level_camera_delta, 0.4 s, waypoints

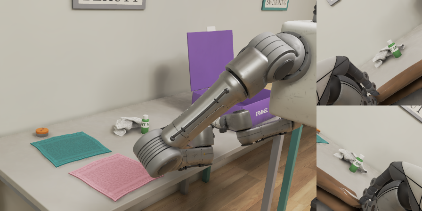R 214 612 1470, -35 89 28, -63 -45 63, 0, tips 19 51 132, 27 59 136, 6 57 135, -11 52 131. L 70 610 1310, -28 89 35, 63 45 -63, 0, tips 19 -49 132, 28 -59 135, 6 -58 134, -11 -54 131. Base. Camera 667, 2 31 95, 100 -7 0

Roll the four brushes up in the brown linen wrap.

R512510488511500511500t504530482i493477489m499489495r500500500 L512511488511500511500t504470482i492521490m500510495r500500500 B500500500
